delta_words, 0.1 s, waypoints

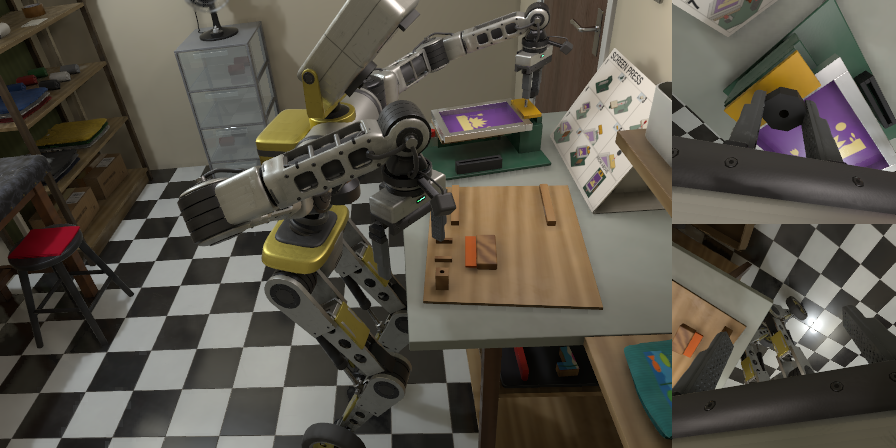R 49 526 647, 0 100 1, -76 1 -65, 110. L 475 652 1462, -1 100 -1, -75 -1 -67, 36. Base. Camera 836, -8 58 81, 99 13 0

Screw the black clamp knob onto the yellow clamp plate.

R right 0 tipaway 0 L right 7 up 3 away 15 ccw 6 close 36
